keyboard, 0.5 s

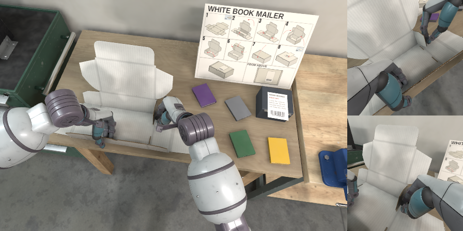R -36 782 395, -41 91 5, -1 -6 100, 0, tips 21 49 153, 30 64 154, 6 63 154. L -237 797 318, 0 92 -40, -25 -38 -89, 33, tips 21 -30 153, 30 -85 155, 6 -83 154. Base. Camera 1698, 2 89 46, 100 -2 0

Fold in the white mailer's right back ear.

R> a45 f4 w10 i19 l4 L> z33 middle 0 -3 -1
